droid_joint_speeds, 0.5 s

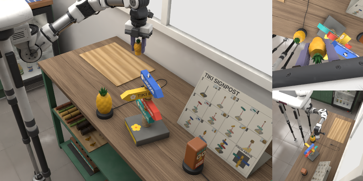R joints 9 120 82 70 63 107 -116, 596 -422 393, 0 0 -100, 51 -86 0, 36. Torso joints 675. Base. Camera -100 -1319 1035, 48 63 -61, 80 -60 1

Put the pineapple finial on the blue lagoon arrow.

[0.74, 0.00, 0.31, -0.59, 0.04, 0.01, -0.67, 1.00, 0.000, 0.000, 0.000, 0.000]
